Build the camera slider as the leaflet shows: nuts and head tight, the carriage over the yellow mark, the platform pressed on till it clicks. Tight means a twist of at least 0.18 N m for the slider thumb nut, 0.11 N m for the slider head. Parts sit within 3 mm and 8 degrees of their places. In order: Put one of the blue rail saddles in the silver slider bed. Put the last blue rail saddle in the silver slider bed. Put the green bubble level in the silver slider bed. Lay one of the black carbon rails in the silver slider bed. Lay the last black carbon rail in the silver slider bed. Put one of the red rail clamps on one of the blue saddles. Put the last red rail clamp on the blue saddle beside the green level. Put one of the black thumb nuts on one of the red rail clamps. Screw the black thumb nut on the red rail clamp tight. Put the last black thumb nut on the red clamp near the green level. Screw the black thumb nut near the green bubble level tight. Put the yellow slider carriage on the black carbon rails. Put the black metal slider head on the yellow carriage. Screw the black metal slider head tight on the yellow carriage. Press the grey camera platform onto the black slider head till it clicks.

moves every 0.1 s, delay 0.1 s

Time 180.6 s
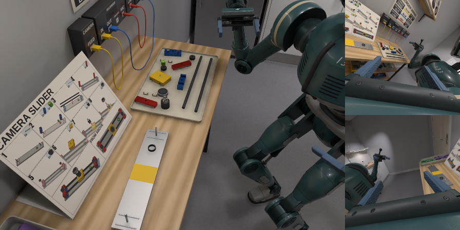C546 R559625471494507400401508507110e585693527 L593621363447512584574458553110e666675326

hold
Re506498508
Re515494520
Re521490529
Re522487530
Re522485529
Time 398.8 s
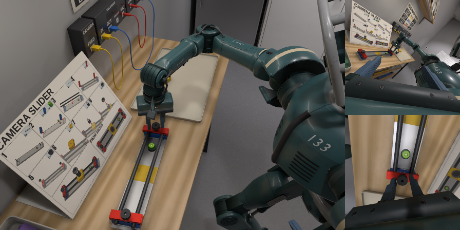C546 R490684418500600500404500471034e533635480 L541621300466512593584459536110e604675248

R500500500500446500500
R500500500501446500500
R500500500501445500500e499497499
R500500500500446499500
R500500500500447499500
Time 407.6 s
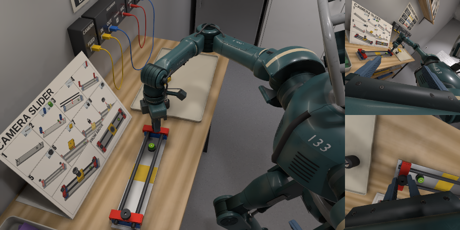C546 R490684418500600500524500403026e533634480 L541621300466512593584459536110e603675248

R499500501500552500500
R499500501500555500500
R499500501500556501500e500499500
R499500501500556501500
R499500501500556501500
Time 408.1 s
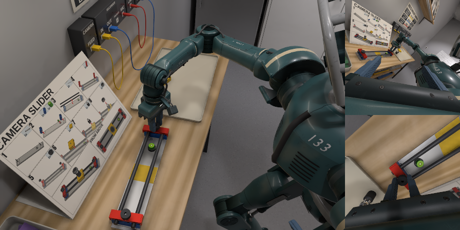C546 R490684418500600500436500423026e532635480 L541621300466512593584459536110e603675248

R499500501500555501500
R499500501500555501500e500498500
R499500501500555501500
R499500501500555501500
R499500501500556501500
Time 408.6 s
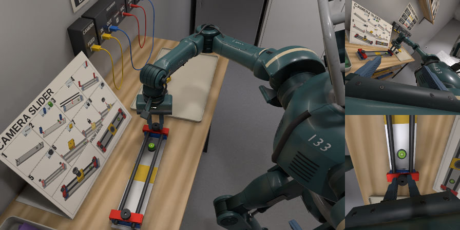C546 R490684418501600500400501509026e532635480 L541621300466512593584459536110e604675248

R499500501500555502500
R500500501500555502500
R500500501500555501500e500498500
R500500501500555500500
R500500501500555500500
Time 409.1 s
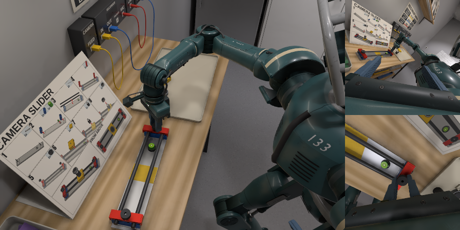C546 R490684418500600499444501583026e533635480 L541621300466512593584459536110e604675248

R500500501501555500500
R500500501500555500500
R500500501500555501500
R500500501500555500500e500498500
R500500501500554500500
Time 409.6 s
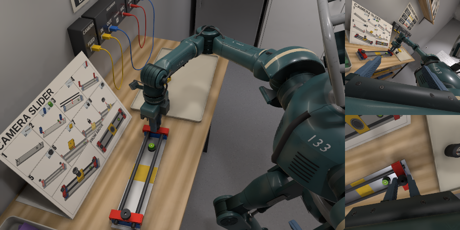C546 R490684418500600500546500589026e533636480 L541621300466512593584459536110e603675248

R500500501500554500500
R500500501500555500500
R500500501500554501500
R500500501500551501500
R500500501500544501514
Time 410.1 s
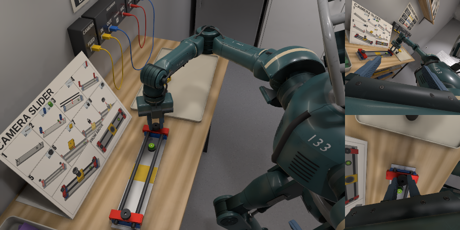C546 R490684418500600500599500512026e533636480 L541621300466512593584458536110e604675248

R500500501500527500508
hold
hold
R500500499500497501500
R500500499500483500500e500496501
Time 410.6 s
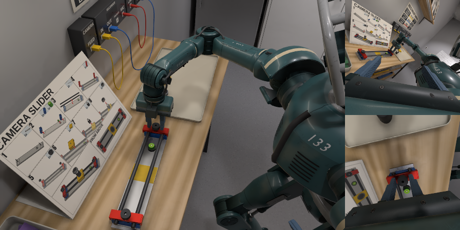C546 R490684418500600500598500481034e533637480 L541621300466512593584459536110e603675248

R500500500500466500500
R499500500501454500500
R500500500501448500500
R500500500500446499500
R500500500500445499500
